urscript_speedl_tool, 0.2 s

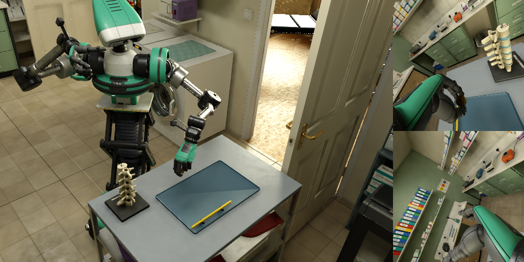R -336 489 1160, 94 -10 -32, -29 24 -92, 96, tips 15 -12 123, 21 106 124, 4 106 125, -13 107 122, -28 104 102. L -21 977 1134, 0 100 1, 43 -1 90, 19, tips 15 -27 124, 24 -62 126, 6 -61 125, -10 -43 56, -22 -41 51. Base. Camera 1190, 3 56 83, 100 -5 0

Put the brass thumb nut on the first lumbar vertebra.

speedl(in_tool([0.000, 0.000, 0.000, 0.00, 0.00, 0.00]), a=5) # right
rq_move(0) # right
set_thumb([0.000, 0.000, 0.000]) # right
set_index([0.000, 0.000, 0.000]) # right
set_middle([0.000, 0.000, 0.000]) # right
set_ring([0.000, 0.000, 0.000]) # right
set_little([0.000, 0.000, 0.000]) # right
speedl(in_tool([0.106, -0.114, -0.067, 0.01, 0.00, 1.08]), a=5) # left
rq_move(244) # left
set_thumb([0.000, 0.000, 0.000]) # left
set_index([0.000, 0.000, 0.000]) # left
set_middle([0.000, 0.000, 0.000]) # left
set_ring([0.000, 0.000, 0.000]) # left
set_little([0.000, 0.000, 0.000]) # left
set_base([0.000, 0.000, 0.00])
